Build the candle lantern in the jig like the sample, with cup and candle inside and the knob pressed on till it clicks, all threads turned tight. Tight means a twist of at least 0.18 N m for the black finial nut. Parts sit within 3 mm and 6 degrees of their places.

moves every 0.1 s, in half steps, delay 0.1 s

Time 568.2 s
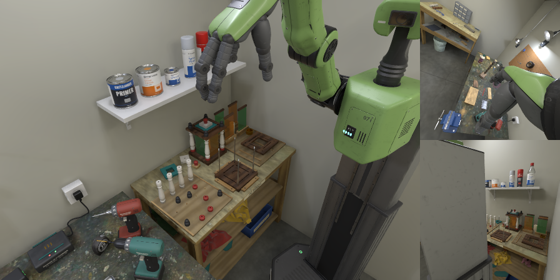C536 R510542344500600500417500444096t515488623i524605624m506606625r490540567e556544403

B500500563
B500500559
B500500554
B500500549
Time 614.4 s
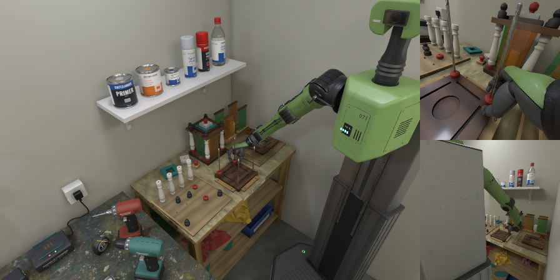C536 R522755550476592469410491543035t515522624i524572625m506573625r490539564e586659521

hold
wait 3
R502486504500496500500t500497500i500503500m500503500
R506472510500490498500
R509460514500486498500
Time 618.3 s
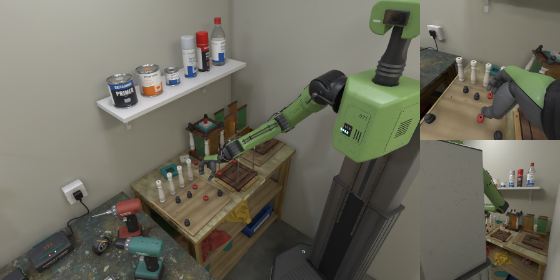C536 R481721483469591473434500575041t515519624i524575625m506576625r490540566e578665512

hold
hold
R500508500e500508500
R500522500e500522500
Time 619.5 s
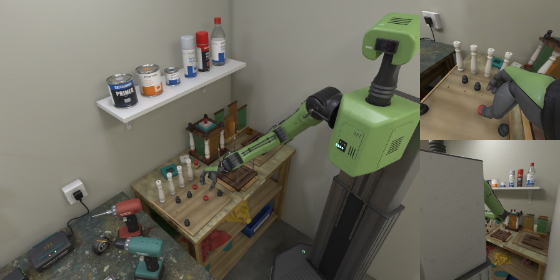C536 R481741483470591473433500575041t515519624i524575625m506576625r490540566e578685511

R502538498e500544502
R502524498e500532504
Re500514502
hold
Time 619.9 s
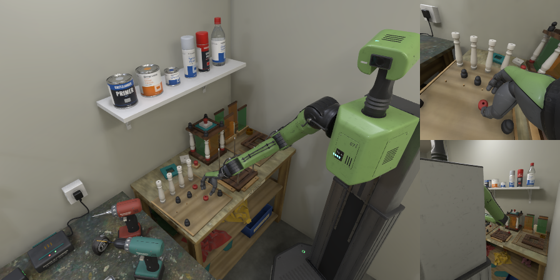C536 R482748483470591473434500575041t515519624i524575625m506576625r490540566e578692512

hold
hold
hold
hold
R500500500
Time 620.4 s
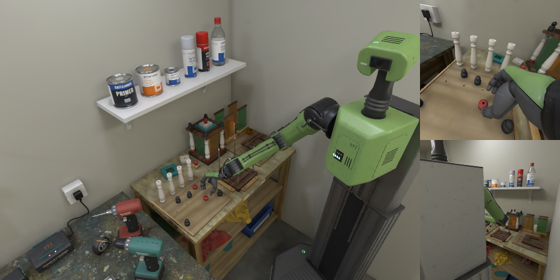C536 R482747483470591473434500575041t515519624i524575625m506576625r490540566e578692512

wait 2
R492514496500496500500
R484530493500492500500
R486540493500488500500
R494544496500488500500
R500538500500490500500
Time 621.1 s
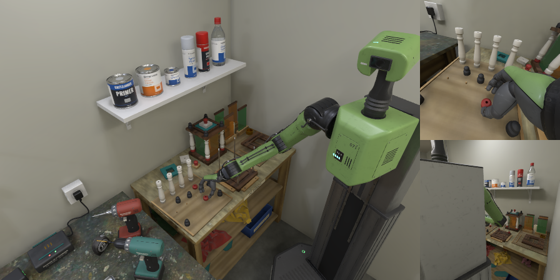C536 R479753482471591472430500571041t515519624i524575625m506576625r490540566e577694508

R502528502500494500500
R500514502500496500500
hold
R500504500
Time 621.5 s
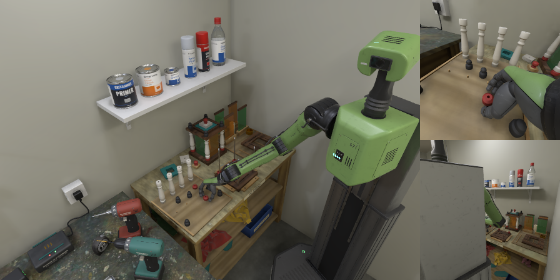C536 R479758482473591470426500567041t515519624i524575625m506575624r490540566e578696506

hold
Rt500504500i500496500m500497501
Rt500505500
Ri500496500m500497501
Rt500504500i500496500m500496500
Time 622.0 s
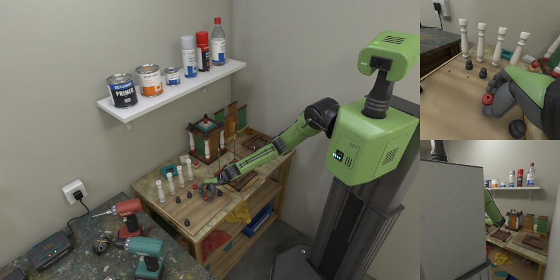C536 R479758482473591470426500567035t515522624i524571625m506573625r490540566e578696506

Rt500503500i500496500m500496500
Rt500503500i500496500m500496500
Rt499503500i500496500m500496500
Rt499503500i500496500m500496500
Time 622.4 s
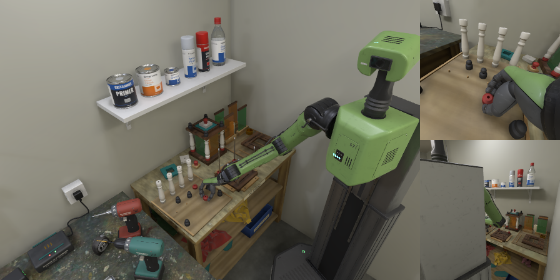C536 R479758482472591470426500567028t516526624i524567625m506570625r490540566e578696506

Rt500503500i500496500m500496500
Rt500503500i500495500m500496500
Rt500504500i500495500m500496500
Rt500499500i500501500m500496501
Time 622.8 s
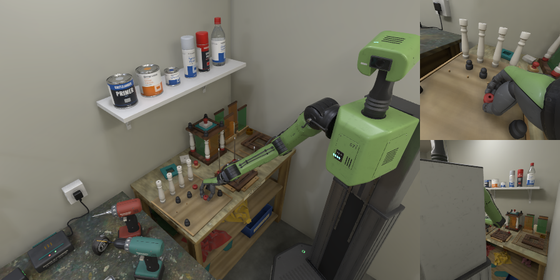C536 R479759482473591470426500567022t515528624i524563626m507567625r490540566e578696506

Rm500499501
Rt501505499i499496499m499499500
Rt501512497i499493498m499497498r500500497
Rt501516496i499491498m499495498
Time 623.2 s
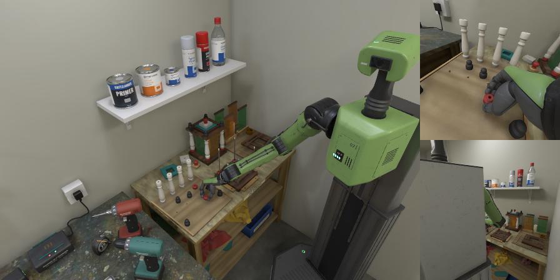C536 R479758482472591470426500567021t515528624i524562625m506566625r490540566e578696506

hold
Rm500494498r500500497
hold
Rr500500497
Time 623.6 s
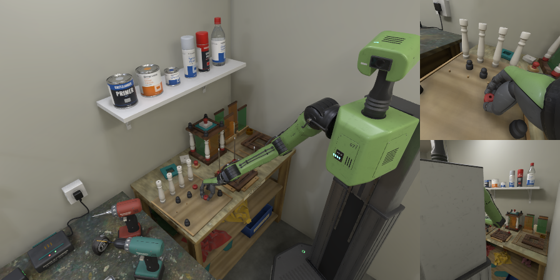C536 R479759482473591470426500567018t515530624i524561625m506566624r490540562e578696506

Rr500501497
Rr500498499
Rm500496499r500498499
hold
Rr500499499
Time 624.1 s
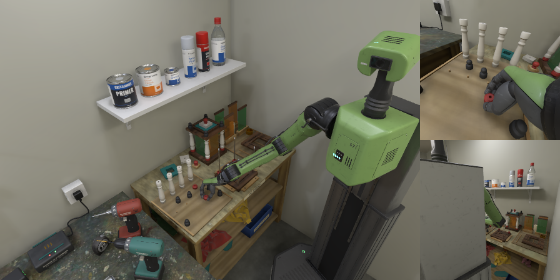C536 R479759482473591470426500567018t515530624i524561625m507566624r490538559e578696506

hold
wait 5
R502492500500502500500
R502480500500506500500
R500464498500510500500
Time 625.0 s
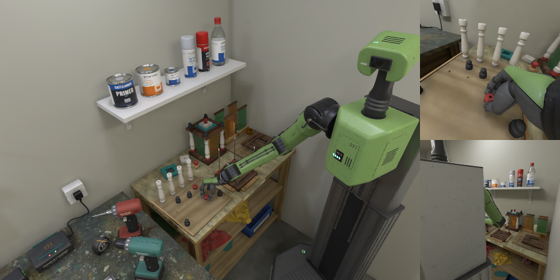C536 R479758482472591470427500568018t514531624i524561626m507566625r490538558e578696506

R502456498500512500500
R502458498500512500500
R500468500500510500500
R500482500
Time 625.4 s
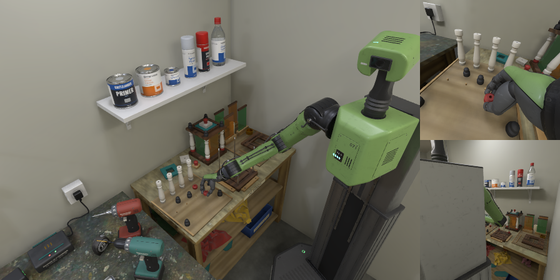C536 R479749482470591472432500574018t514531624i524561626m507566625r490538558e577694509

R500494498m500496499
hold
hold
R501490484500498500500
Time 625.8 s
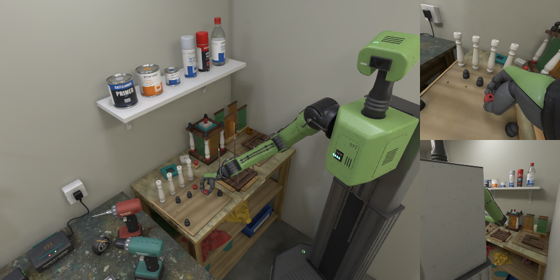C536 R479748482470591473433500575018t514531624i524561626m507566625r490538558e577693510

R502478464498494500500
R507462440498488502500
R510450423498484502500
R514438413496482504500
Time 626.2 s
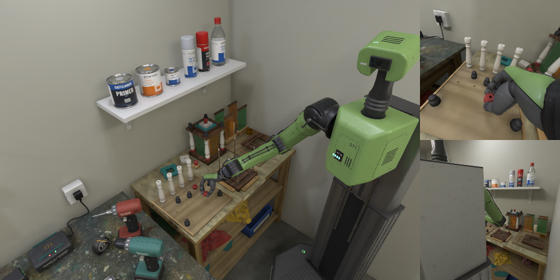C536 R480742473471591470429500571018t514531624i524561626m507566625r490538558e577694508

R518434411496482504500
R524430415496480504500
R528426421496480506500
R532422424496480506500
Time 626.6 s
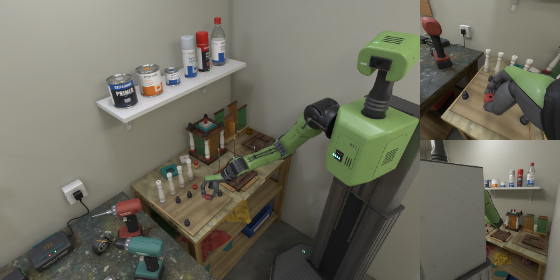C536 R484727455472589464420499560018t514531624i524561626m507566625r490538558e577698502

R534420428496480506500
R537420436498482508500
R539424444498482508500
R534440458498486506500
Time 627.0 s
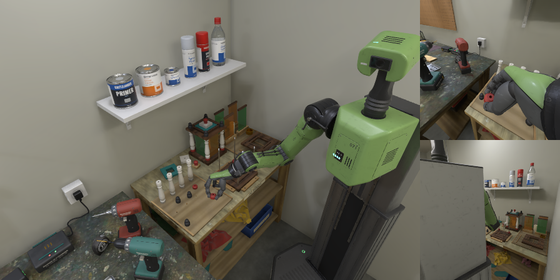C536 R491710441472587459413495549018t514531624i524561626m507566625r490538558e577702495

R525458473498490504500
R513478485
hold
hold
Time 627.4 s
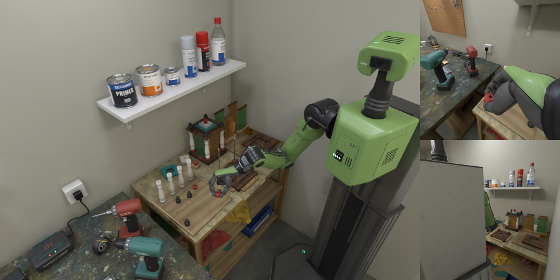C536 R496702436472586457410493544018t514531624i524561626m507566625r490538558e577703490

hold
hold
hold
R500502500
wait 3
